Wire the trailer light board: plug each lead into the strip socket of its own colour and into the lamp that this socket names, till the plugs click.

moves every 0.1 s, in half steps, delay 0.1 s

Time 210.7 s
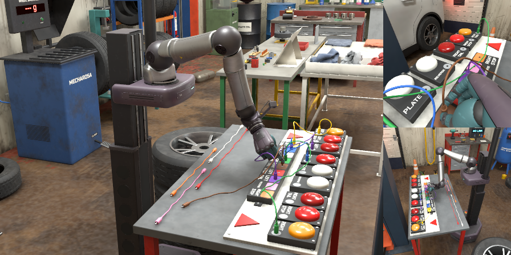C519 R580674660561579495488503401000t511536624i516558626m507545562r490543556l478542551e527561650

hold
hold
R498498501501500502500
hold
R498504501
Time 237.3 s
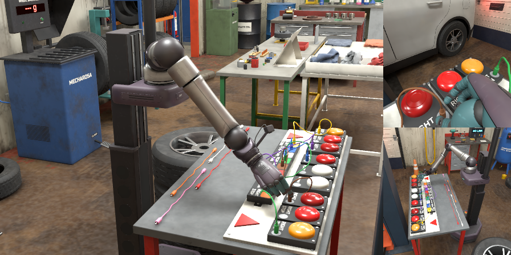C519 R571671590560579514523500403013t516528625i515568625m506543572r490541563l479539558e478564624

R420428485t499500500m500501502r500500502l500500502
R401422483
R388428483i500499500r500499501l500500501
R377438484r500499501
R370448483
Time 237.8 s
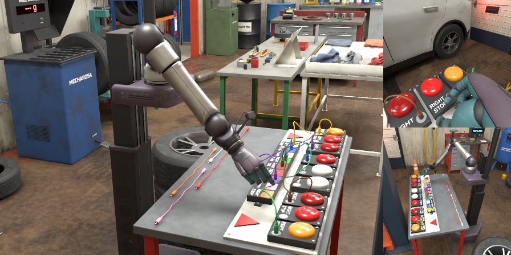C519 R552658586560579514523500403013t515528625i515566625m507544574r490541565l479539560e458553627

R370454483
R374458486
R391464488
R410472490
R442482496
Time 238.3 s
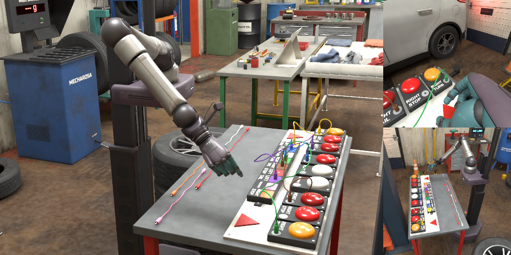C519 R528650583560579514523500403013t515528625i515566625m507544574r490540565l479539560e434550635

hold
hold
hold
hold
R502498517500506504500
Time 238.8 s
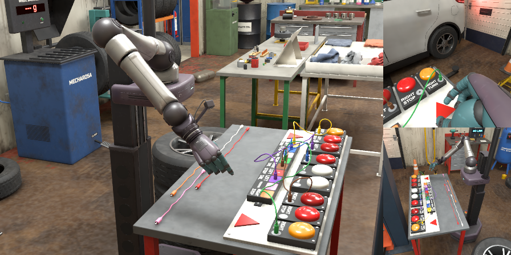C519 R525649582560579514523500403013t515528625i515566625m507544574r490540565l479539560e430551636

R505498536499514512500
R509498561498524519500
R512500577499534525500
R513502592499540530500e699378542
R515502605500542531500
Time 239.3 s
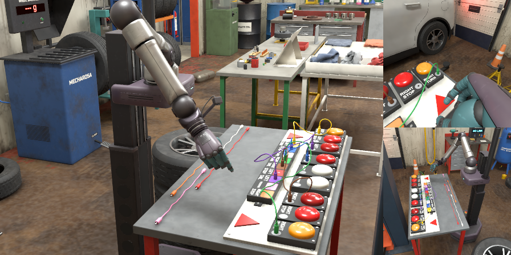C519 R527650593552585506507502400013t515528625i515566625m507544574r490540565l479539560e454532639

R518502619503542532500
R521504633506542533500
R524506643507540532500e677452592
R524510647507540530500e651470589
R525512649508538529500e624484580
